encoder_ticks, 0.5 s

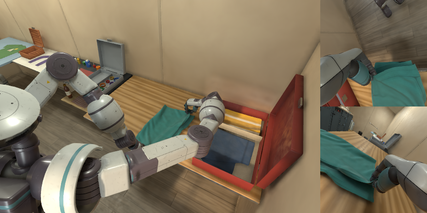R joints 95 58 -76 46 137 -70 -89, 807 -582 57, 11 20 -97, 48 85 23, 0, tips 15 56 150, 29 66 154, 5 72 155. L joints 149 -24 -131 114 48 -27 -16, 464 -320 55, 76 -34 -55, 64 23 73, 0, tips 10 -59 148, 28 -59 151, 4 -74 156. Torso joints 436. Base. Camera -166 -512 1006, 73 11 -67, 11 -99 -4
3131,2713,1180,2574,3607,1250,1039,0,15,56,150,29,66,154,5,72,155,3740,1780,560,3346,2593,1736,1871,0,10,-59,148,28,-59,151,4,-74,156,436,0,0,2048

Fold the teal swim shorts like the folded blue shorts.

3111,2704,1188,2530,3625,1232,997,0,25,82,137,29,44,143,7,59,149,3687,1778,585,3322,2706,1651,1669,0,25,-84,137,29,-45,144,6,-57,148,436,0,0,2048
